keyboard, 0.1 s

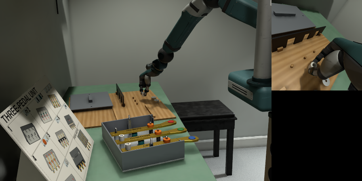R 21 423 1488, -18 98 -11, -53 -1 85, 4, tips 15 31 124, 16 58 125, 7 44 65. Base. Camera 1261, -1 27 96, 100 4 0

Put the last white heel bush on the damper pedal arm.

> a6 r2 s24 q2 x4
